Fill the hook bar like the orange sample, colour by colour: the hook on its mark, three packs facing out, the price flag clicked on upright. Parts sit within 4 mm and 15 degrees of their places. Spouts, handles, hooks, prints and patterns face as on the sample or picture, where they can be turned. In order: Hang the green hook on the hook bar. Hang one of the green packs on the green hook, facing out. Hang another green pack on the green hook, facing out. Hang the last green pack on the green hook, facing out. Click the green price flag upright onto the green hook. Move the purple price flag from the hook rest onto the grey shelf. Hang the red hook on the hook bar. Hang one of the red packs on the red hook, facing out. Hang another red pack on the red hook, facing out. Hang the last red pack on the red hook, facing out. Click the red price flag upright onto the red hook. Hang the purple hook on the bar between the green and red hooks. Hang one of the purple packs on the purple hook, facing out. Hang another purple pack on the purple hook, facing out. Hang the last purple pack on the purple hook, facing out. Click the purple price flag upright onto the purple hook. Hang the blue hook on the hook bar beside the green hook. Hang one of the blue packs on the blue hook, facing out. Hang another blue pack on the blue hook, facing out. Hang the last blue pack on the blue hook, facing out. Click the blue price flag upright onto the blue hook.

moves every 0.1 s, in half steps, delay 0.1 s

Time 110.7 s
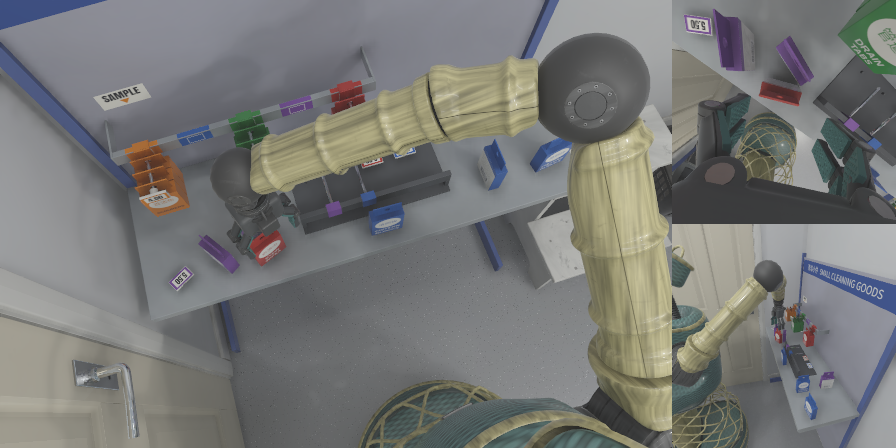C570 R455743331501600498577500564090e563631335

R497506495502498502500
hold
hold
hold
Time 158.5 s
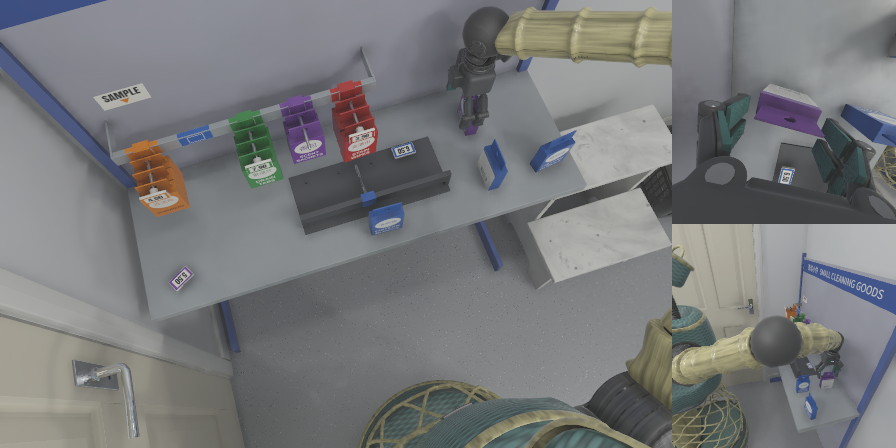C570 R557761413500600500522500402090e646650352

hold
hold
R498500498500500500477
hold
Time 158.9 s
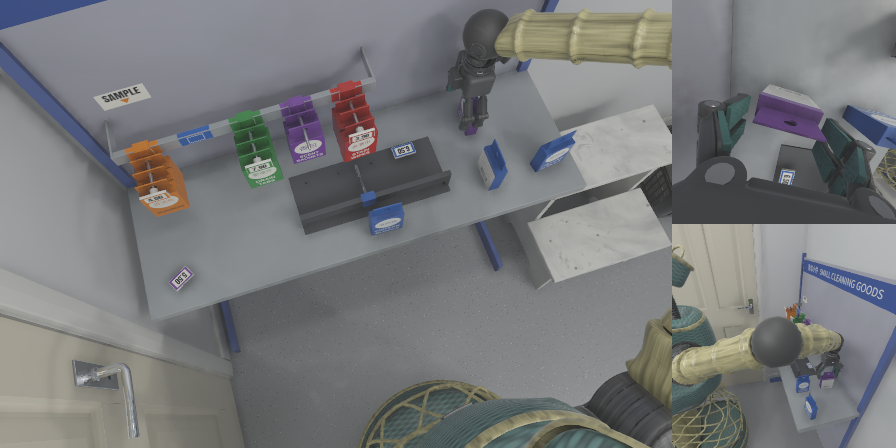C570 R557762413500600500522500402090e646650352

hold
hold
hold
hold
R498484498
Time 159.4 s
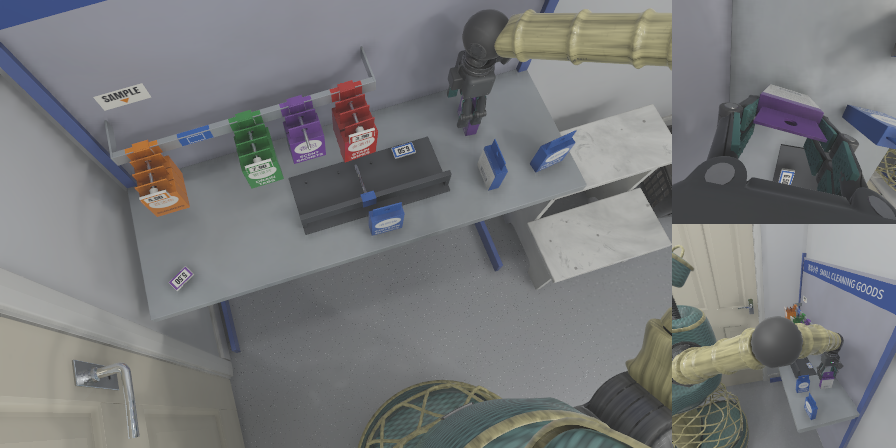C570 R557762413500600500522500402069e646650352

R495468491500496500500
R486458470500480500500
R474454446502466500500
R461452423500452498500
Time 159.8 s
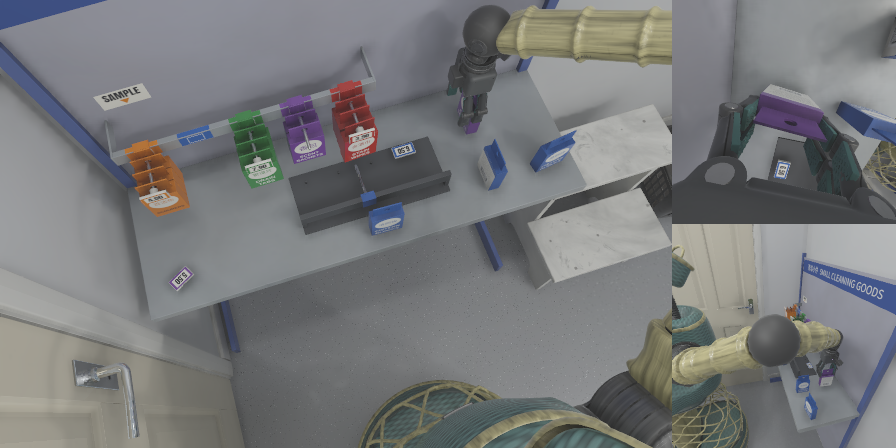C570 R556757410499600500528500404069e647648350

R451448410500442498500e506484485
R444450403500438500500
R440454404498436500500
R433458405498436500500
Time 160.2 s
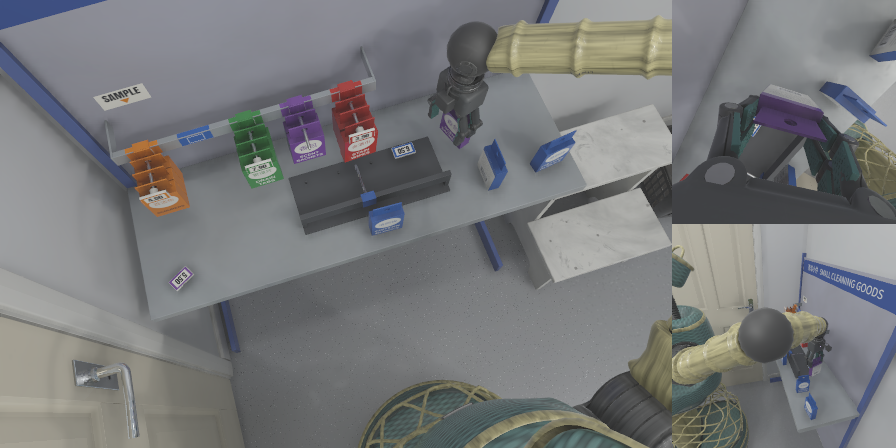C570 R546746392500600501564501424069e649644346

R427462406498438500500
R420466411498438500500
R415472417498438500500
R406478423500438500500
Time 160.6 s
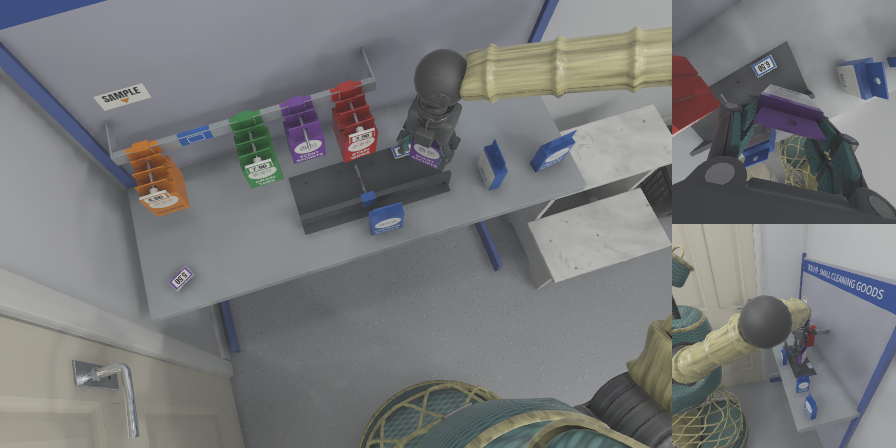C570 R530737372500600500593500462069e641640346

R397482432500438502500
R386488449498442502500e405508526
R380492466498450502500e393514528
R378494488498460500500
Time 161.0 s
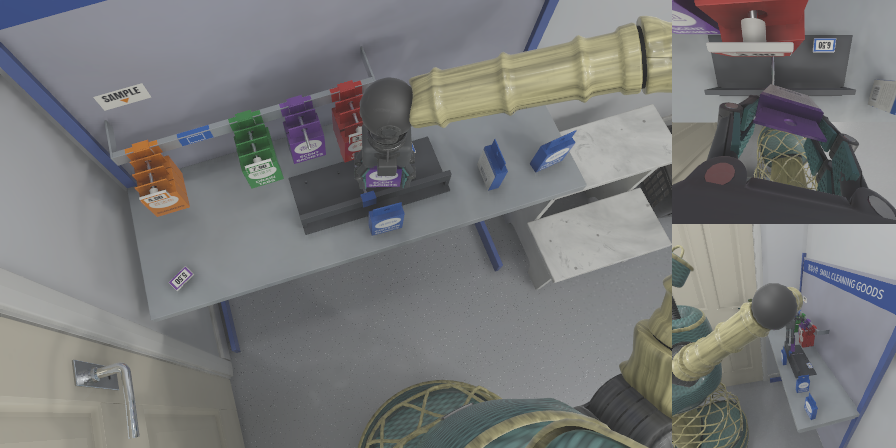C570 R508733357500600501600500508069e622638349

R382492503500470500500
R405494510500482502500
R437496515
R470496512
